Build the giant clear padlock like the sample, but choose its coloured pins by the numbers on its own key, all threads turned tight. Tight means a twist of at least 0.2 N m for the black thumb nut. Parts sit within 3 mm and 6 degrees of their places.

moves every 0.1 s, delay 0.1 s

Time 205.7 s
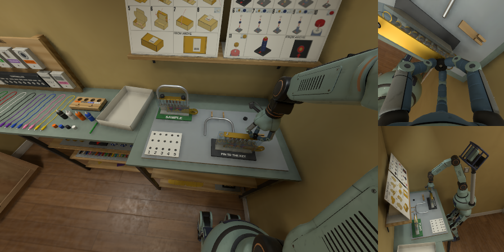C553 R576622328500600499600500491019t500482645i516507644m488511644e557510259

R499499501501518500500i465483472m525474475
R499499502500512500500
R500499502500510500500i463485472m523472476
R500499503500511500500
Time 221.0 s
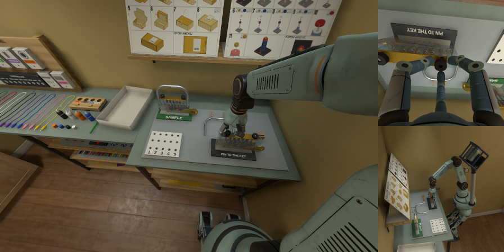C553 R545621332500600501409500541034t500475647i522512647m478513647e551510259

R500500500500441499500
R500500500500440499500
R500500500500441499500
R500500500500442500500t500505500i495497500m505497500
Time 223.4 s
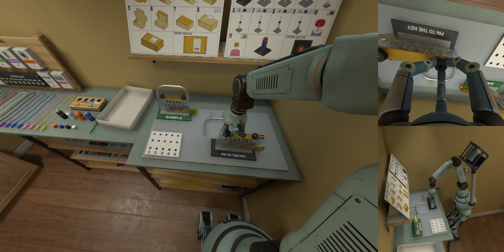C553 R545621332500600500416500554019t500482646i516509646m486509645e551510259

R500499500500555500500
R500499500500555501500
R500499500501555501500
R500499500501555500500i475485483m521483484
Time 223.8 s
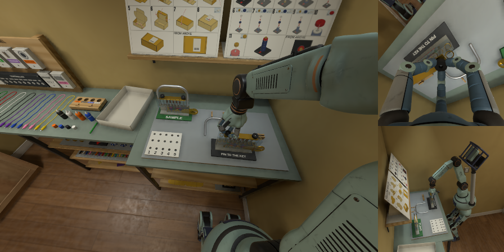C553 R545621332500600499484501599019t500482646i515509646m486509645e551510260

R500499500500555500500
R500499500500554501500
R500499500500555501500
R499499500500555500500
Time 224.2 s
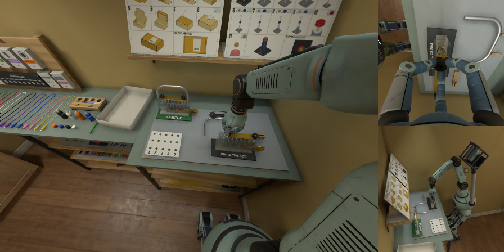C553 R545621332500600499562500579019t500482646i515510646m486509645e551510260

R499499500500554500500
R499499500501555500500
R499499500501554500500
R499499500500555501500
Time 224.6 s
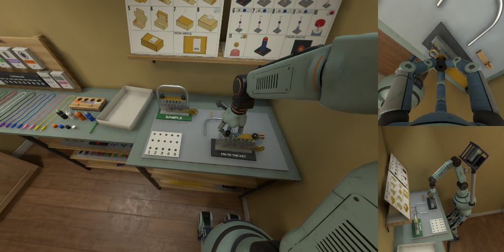C553 R545621331500600499600500506019t500482646i515510646m485509645e551510260

R500499501500555501500
R500499501500556500500
R499499501500554500500
R500499501500550500500t500516492i482487488m517487489
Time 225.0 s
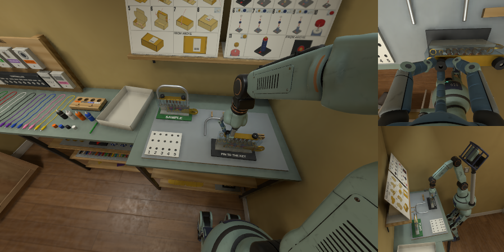C553 R545621332499600499572500430019t500482646i515510646m485509645e551510260

R500499501501531500500t500505498i493495497m506495497
R500499501501505500500t500499500i501500500m499500500
R500500501500475500500t500497500i502501500m498501500
R500500501500452499500t500496500i503502500m497501500
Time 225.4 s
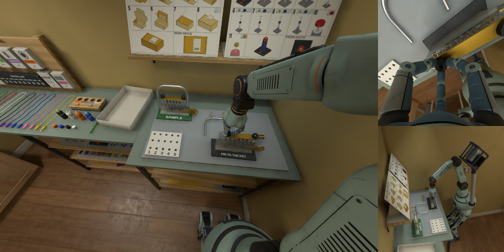C553 R545621332499600500534501406022t500481646i516511646m484510646e551510259

R500500500500442499500
R500500499500441499500
R500500500500441500500m500501499
R500500500500440500500i501500500m499501500
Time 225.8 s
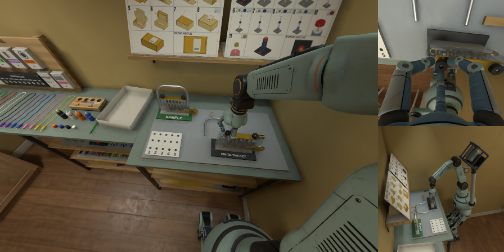C553 R545621332500600500595500468029t500477646i519513646m481510646e551510260

R500500500500440499500t500499500i502500500m498502500
R500500500500442499500
R500500500499442499500t500498501i502500500m498501501
R500500500499442499500
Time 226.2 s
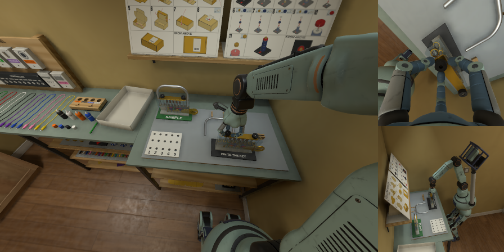C553 R545621332500600500584500554032t500476646i520513646m480512646e551510260

R500500500500441500500
R500500500500441500500
R500500500500441500500
R500500500500441499500
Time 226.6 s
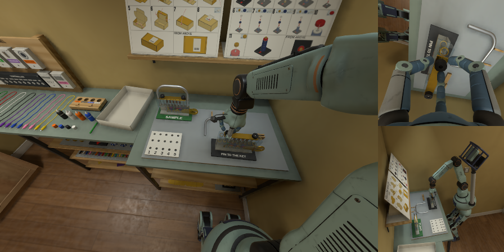C553 R545621332500600500521500598034t500475647i521513647m478512647e551510260

R500500500500441499500
R500500500500441499500
R500500500500442500500
R500500500500441500500
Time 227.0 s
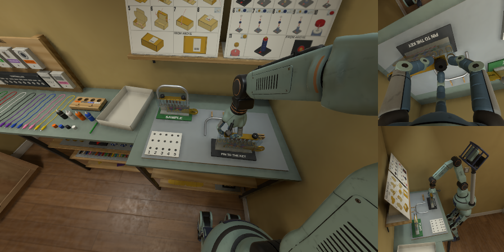C553 R545621332501600500437500578034t500475647i521513647m478512647e551510259

R500500500500441499500
R500500500500441499500
R500500500500441499500
R500500500500440499500
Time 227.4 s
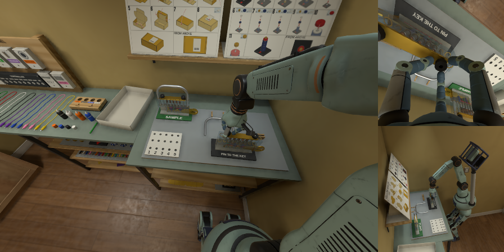C553 R545621332500600500401500489034t500475647i521513647m478512647e551510259

R500500500500440499500
R500500500500442499500t500506500i496497500m505497500
R500500500500441500500
R500500500500446500500t500506500i496497500m505497500
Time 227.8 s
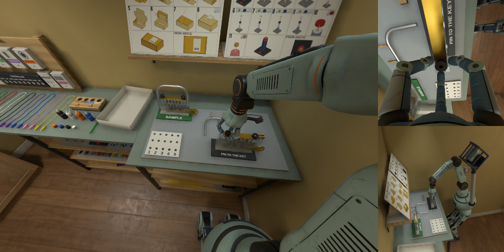C553 R545621332500600501438500421032t500476647i521512647m479512647e551510259

R501500500500466500500t500504500i496498500m504498500
R500500500500487500500t500508496i490494495m510494495
Rt500516491i481489488m520489487
Rt500517490i480488487m522488485
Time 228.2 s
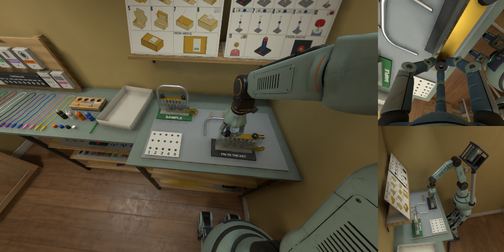C553 R545621332499600500486500401022t500481647i517510647m483509647e551510259

R500499500500504500500t500511495i488493493m514493492
R500499500500523500500t500513493i485492491m517491490
R500499499500544500500t500514493i483491490m518490489
R500499499500554500500i482492490m518489489
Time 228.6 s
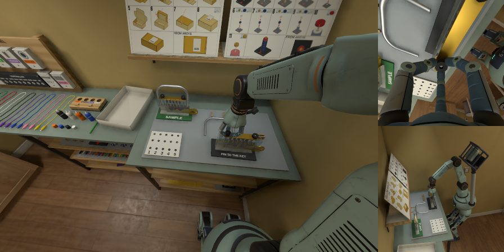C553 R545621332499600500472500404020t500482646i517508646m485509646e551510260

R500499499500556500500t500516492i479491488m520487487
R500499499500554501500t500518490i477490486m523486484
R500499499500555501500t500520489i474489484m525484482
R500499499500556500500
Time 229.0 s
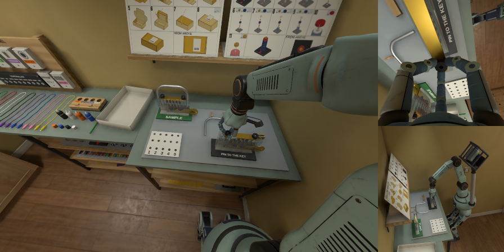C553 R545621331500600500411500455020t500483646i516507645m485509646e551510259

R500499499500556500500
R500499499500556501500
R500499500500554501500
R500499500500554500500
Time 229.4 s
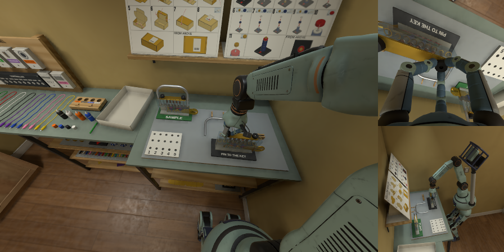C553 R545621331500600500407500537019t500483646i516508645m484509646e551510259

R500499500500555500500
R500499500500555501500
R500499500500556501500i474490484m525483482
R500499500500556500500
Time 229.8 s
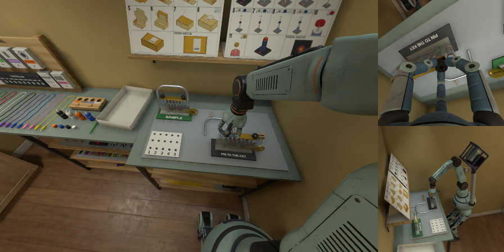C553 R545621331500600500463500593019t500483645i516508645m485509646e551510260

R500499500500554500500
R500499500501556501500
R500499500501555501500
R500499500500554501500
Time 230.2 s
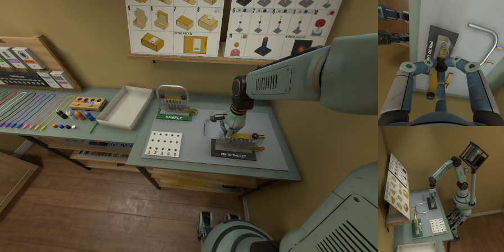C553 R545621331500600500546500589019t500483646i516508645m484509646e551510260

R500499500500555500500
R500499500500556500500
R500499500500556501500
R500499500500556501500i474491484
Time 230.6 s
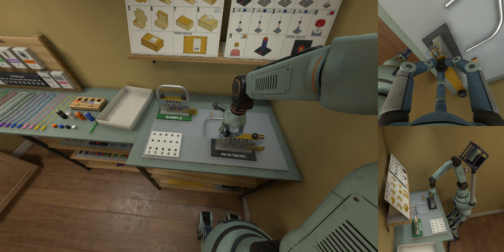C553 R545621331500600500596500527019t500483645i516508645m484509646e551510260

R500499500500554500500
R500499499500555500500
R500499499500556500500
R500499499500555500500
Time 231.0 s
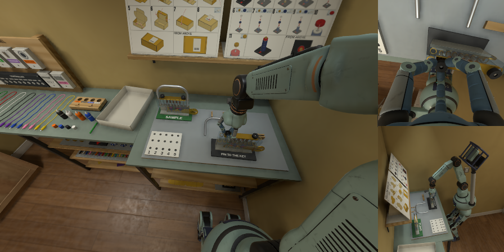C553 R545622332500600499584500446019t500483645i515509645m484509646e551510260

R500499499501550500500t500515492i480492489m520487487
R500499499501531500500t500505498i493497497m507495497
R500499499500505500500t500499500i501501500m499500500
R500499499500475500500t500497500i502502500m497502500
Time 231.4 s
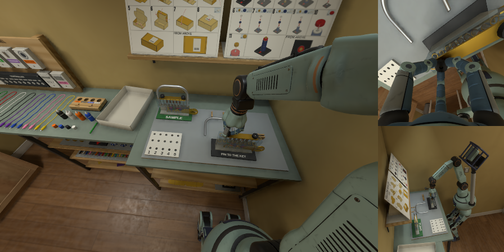C553 R545622332500600500532500405020t500482646i516508646m484509646e551510260

R500499499500452500500t500497500i503503500m497502500
R500500499500444500500m498502500
R500500500500442499500t500498500m498502500
R500500500500441499500t500498500i502501500
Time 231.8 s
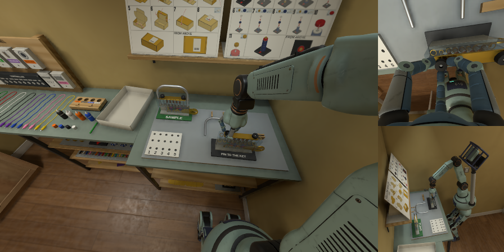C553 R545621331499600500579501439028t500479646i519511646m481511646e551510260

R500500500500441499500t500498500m498501500
R500500500500441500500t500498500
R500500500500442500500i501501501
R500500500500441499500
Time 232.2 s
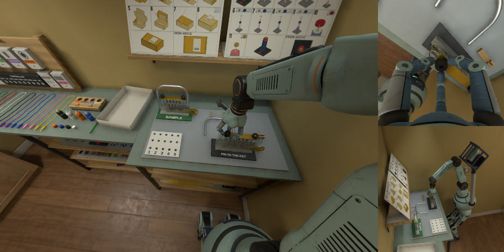C553 R545621331500600500594500533032t500476646i521512646m479512646e551510260

R500500500500440499500
R500500500499440499500
R500500500499442499500
R500500500500442500500
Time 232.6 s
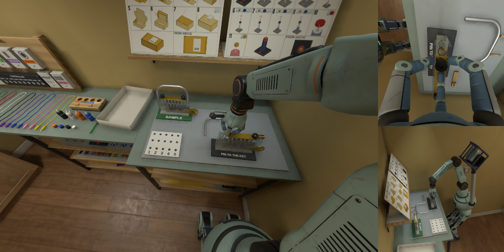C553 R545621331501600500542500591034t500476646i522513647m478512646e551510260

R500500500500441500500
R500500500500442499500
R500500500500442499500
R500500500500440500500
